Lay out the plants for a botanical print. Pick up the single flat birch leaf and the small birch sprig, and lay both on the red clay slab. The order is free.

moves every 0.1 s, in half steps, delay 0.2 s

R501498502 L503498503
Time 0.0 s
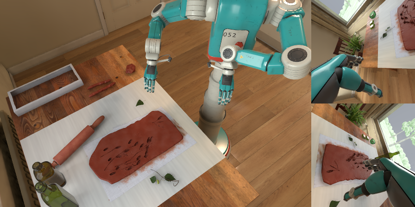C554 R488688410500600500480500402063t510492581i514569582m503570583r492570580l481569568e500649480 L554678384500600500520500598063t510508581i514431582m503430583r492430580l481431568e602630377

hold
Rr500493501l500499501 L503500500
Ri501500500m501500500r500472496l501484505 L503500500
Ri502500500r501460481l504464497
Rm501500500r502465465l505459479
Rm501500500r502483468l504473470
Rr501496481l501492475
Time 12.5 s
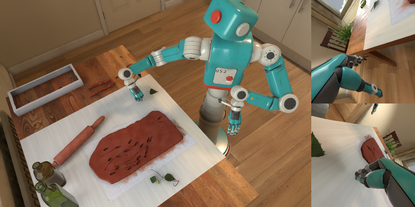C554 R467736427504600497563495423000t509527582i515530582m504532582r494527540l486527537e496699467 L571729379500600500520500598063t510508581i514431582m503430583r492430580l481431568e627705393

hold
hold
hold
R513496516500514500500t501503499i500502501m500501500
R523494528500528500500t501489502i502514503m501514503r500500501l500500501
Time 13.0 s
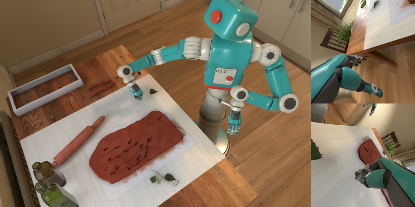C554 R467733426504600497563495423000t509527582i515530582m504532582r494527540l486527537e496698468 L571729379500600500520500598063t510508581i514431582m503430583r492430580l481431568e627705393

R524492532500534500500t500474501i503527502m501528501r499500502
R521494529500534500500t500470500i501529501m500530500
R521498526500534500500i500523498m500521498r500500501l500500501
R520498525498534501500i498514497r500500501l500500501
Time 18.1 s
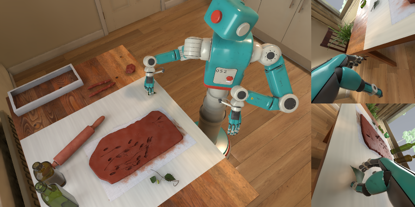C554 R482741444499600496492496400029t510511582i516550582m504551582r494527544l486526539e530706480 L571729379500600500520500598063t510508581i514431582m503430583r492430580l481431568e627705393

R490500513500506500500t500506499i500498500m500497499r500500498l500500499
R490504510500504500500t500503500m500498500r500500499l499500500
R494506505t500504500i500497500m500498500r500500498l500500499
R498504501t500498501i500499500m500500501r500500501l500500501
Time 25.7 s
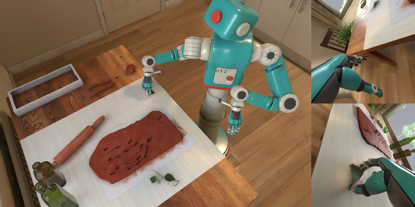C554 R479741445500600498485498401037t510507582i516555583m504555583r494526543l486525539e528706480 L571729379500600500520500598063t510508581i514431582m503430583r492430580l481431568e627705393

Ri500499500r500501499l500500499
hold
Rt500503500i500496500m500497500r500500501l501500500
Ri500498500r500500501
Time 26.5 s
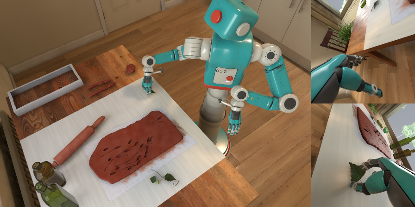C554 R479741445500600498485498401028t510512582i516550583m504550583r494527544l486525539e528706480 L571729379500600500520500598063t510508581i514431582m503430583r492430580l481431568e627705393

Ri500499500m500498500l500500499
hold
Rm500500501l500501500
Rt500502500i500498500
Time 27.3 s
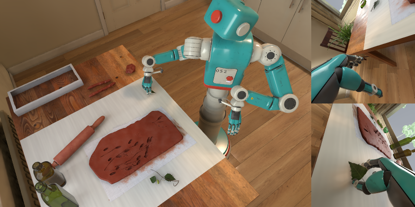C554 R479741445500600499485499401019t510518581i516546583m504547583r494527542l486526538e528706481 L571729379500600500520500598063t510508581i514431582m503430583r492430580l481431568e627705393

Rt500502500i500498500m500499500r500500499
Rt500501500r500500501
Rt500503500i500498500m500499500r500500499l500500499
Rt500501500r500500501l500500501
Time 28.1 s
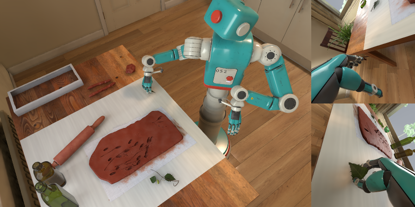C554 R479741445500600500485500401014t510520582i516543583m504544582r494527543l486526539e528706481 L571729379500600500520500598063t510508581i514431582m503430583r492430580l481431568e627705393

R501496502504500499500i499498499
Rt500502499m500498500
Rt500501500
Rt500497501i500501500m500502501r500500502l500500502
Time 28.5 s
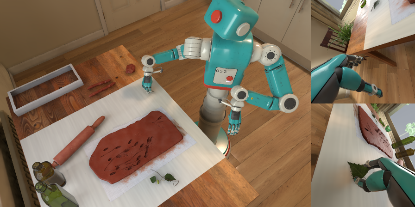C554 R479741446501600502485502401009t510523581i516540583m504542582r494526541l486526537e528705481 L571729379500600500520500598063t510508581i514431582m503430583r492430580l481431568e627705393

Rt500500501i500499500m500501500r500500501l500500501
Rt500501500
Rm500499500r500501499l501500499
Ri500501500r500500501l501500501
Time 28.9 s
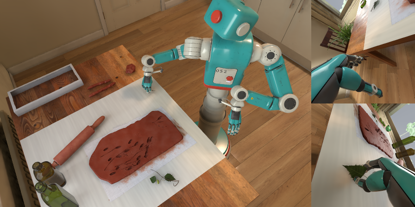C554 R479740446501600503485503401009t510522581i515540582m504542582r494526542l486526538e528705481 L571729379500600500520500598063t510508581i514431582m503430583r492430580l481431568e627705393

Rt500502500i500501500m500499500r500500501l501500500
R501500502500498500500t500502500i501500500m500499500r500500499
R503498503500486500500i500499500l500500499
R504496502500474500500t500502500m500499500
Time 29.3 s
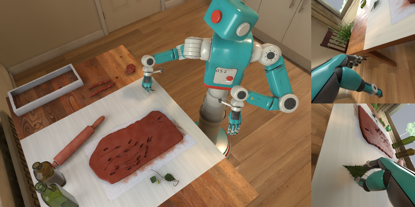C554 R479740446501600503485503401007t510524581i515540582m504541582r494527543l486526539e528705481 L571729379500600500520500598063t510508581i514431582m503430583r492430580l481431568e627705393

R504496502500468500500t500502499i500498500m500498499r500500499l500500499
R505496503500466500500t500502499r500500499l500500499
R504496502498478501500
R501496502t500502500
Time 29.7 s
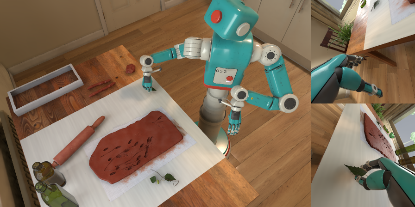C554 R479740446501600503501503400004t510526581i515539582m504540582r494527541l486526538e525704482 L571729379500600500520500598063t510508581i514431582m503430583r492430580l481431568e627705393

R501494502500498500500m500499500r500501499l500501499
Rt500503499
R501496502i499498499m500498500
R501496502t500503499
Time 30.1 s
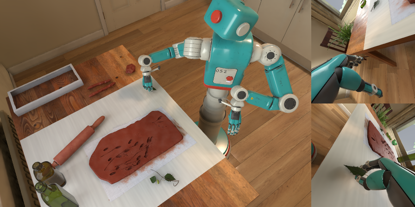C554 R480739446500600502511502401003t510526581i516538582m504539581r494527540l486526537e523703482 L571729379500600500520500598063t510508581i514431582m503430583r492430580l481431568e627705393

hold
hold
R501496502t501504499i500498500
Rl500500499
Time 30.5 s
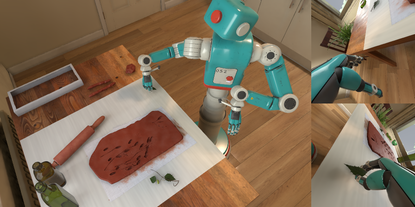C554 R480739446500600503512503401002t510526581i515538582m504538582r494528540l486527536e523703483 L571729379500600500520500598063t510508581i514431582m503430583r492430580l481431568e627705393

R503494500r500500499
R503490500t500504499i500497499m500498499
R501486502
R501482502
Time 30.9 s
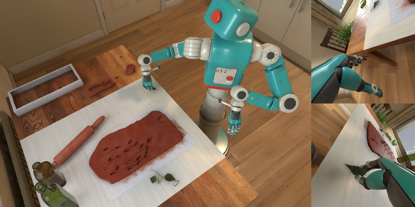C554 R480738446500600503512503401002t511527581i515538583m504538582r494528539l486527535e523702483 L571729379500600500520500598063t510508581i514431582m503430583r492430580l481431568e627705393

R501478502
R501478502
R503486500
hold
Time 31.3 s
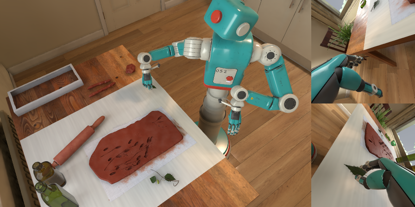C554 R480735446500600503512503401001t510527581i516538582m504538582r494528539l486527535e522701484 L571729379500600500520500598063t510508581i514431582m503430583r492430580l481431568e627705393

hold
R504482476504502499500
R505464447511502501500
R507462422521500504500e444500479
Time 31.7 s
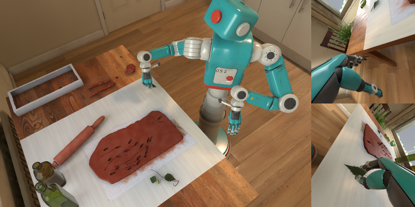C554 R480733445500600503511503401001t510527581i516538582m504538582r494528539l486527535e521701484 L571729379500600500520500598063t510508581i514431582m503430583r492430580l481431568e627705393

R508470411528500503500
R508480408534500503500
R509488410534500503500
R509494413534502503500
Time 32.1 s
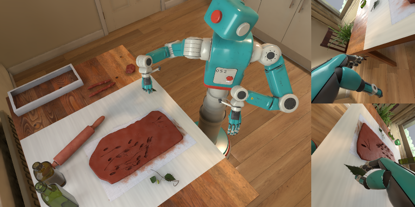C554 R481726431499598517511517402001t510527581i516538582m504538582r494528539l486527535e510700480 L571729379500600500520500598063t510508581i514431582m503430583r492430580l481431568e627705393

R510500417534502503500
R508504431529502504500
R507508442523500502500
R508510450520500502500
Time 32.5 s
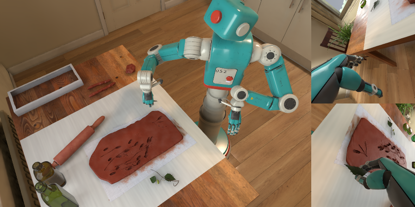C554 R482725412497590543510543410001t510527581i516538582m504538582r494528539l486527535e490694463 L571729379500600500520500598063t510508581i514431582m503430583r492430580l481431568e627705393

R505516452518502503500e484492423
R502522449518502503500e507532420
R507528445517500502500
R511530450511498501500
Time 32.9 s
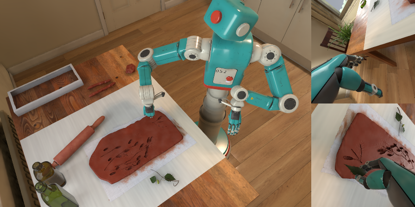C554 R483727400495582557508557418001t510527581i516538582m504538582r494528539l486527535e482687447 L571729379500600500520500598063t510508581i514431582m503430583r492430580l481431568e627705393

R510532461
R505530478
R503522487
R502512496
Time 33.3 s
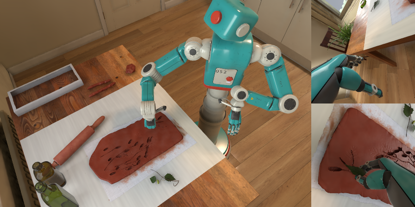C554 R484734390494576565507565424001t510527581i516538582m504538582r494528539l486527535e486695433 L571729379500600500520500598063t510508581i514431582m503430583r492430580l481431568e627705393

Rt501505498m500497499
hold
hold
hold
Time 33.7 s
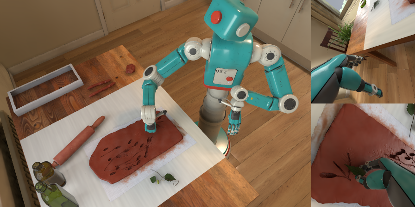C554 R484737388494576564507564424001t511527581i516538582m504538582r494528539l486527535e488697431 L571729379500600500520500598063t510508581i514431582m503430583r492430580l481431568e627705393

hold
R503496503
hold
hold
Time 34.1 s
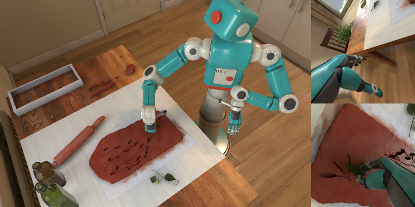C554 R484737388494577564507564424001t511527581i516538582m505538582r494528539l486527535e488697431 L571729379500600500520500598063t510508581i514431582m503430583r492430580l481431568e627705393

hold
R503496503497500500500t500502499i500499500m500499500
R502494506494500499500t500499500i500499500m500499500
R502494506492500499500t500498500i500502500m500502500
R503494500489500499500t500499500i500501500m500501500
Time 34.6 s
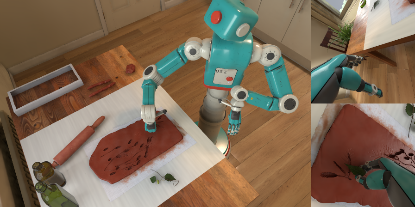C554 R484737388494577563508563423002t511526581i516538583m505538582r494528539l486527535e487697432 L571729379500600500520500598063t510508581i514431582m503430583r492430580l481431568e627705393

R504494492484500500500t500498500i500503500m500503500
R503494487482500500500t500496500i500504500m500504500r500500501l500500501
R504496486480500498500t500488500i500511500m500510500r500499502
R504496486477500498500t499492500i500506500m500506500r500498502
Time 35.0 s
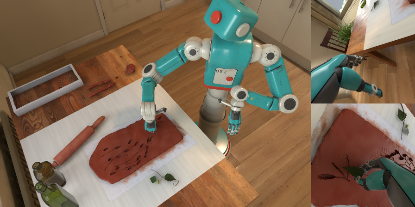C554 R484736387495583555508555417006t511524581i516540583m505540582r494528539l486527535e487696434 L571729379500600500520500598063t510508581i514431582m503430583r492430580l481431568e627705393

R504494486477500498500t499488501i500510500m500510501r500499503l500499503
R504490489476500499500t499494501i500504500m500505501r500500503
R502480493475500497500t500491500i500508500m500509500
R502466499472500497500t500496500i500504500m500504500
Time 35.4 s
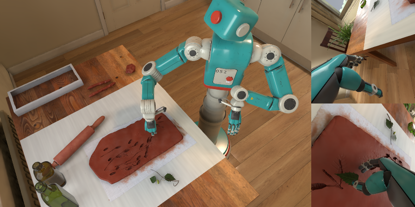C554 R484735383496592539509539408030t510511582i516551583m505551583r494526542l486526538e486696438 L571729379500600500520500598063t510508581i514431582m503430583r492430580l481431568e627705393

R501450504472500497500t500492500i500507500m500507500
R502444509475500497500i500505500l500500501
R502462506484500500500t500496500
R503484503
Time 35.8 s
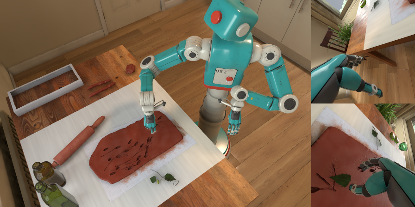C554 R484726382498598519510520402044t510504582i516558583m505558583r494527543l486526539e484692446 L571729379500600500520500598063t510508581i514431582m503430583r492430580l481431568e627705393

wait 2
R503500503
hold
R506496488500502500500t500497500i500503500m499503500
R512490461499506498500
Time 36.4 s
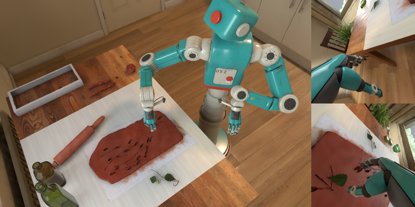C554 R484724382498598517509517402047t510503582i516559583m505559583r494527543l486526540e484691446 L571729379500600500520500598063t510508581i514431582m503430583r492430580l481431568e627705393

R521486437497510500500t500498500i500502500
R525482420497514503500
R529480412495516504500
R529478409495518504500
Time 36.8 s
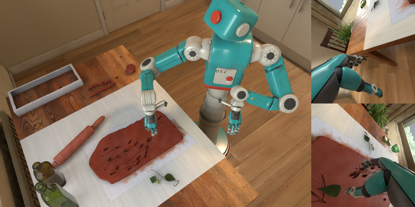C554 R486723374499599517505517402052t510500582i516562583m504562583r494527543l486526540e485694438 L571729379500600500520500598063t510508581i514431582m503430583r492430580l481431568e627705393

R529478409495518504500
R529478409495518504500
R527478413495518504500
R527480419497516503500
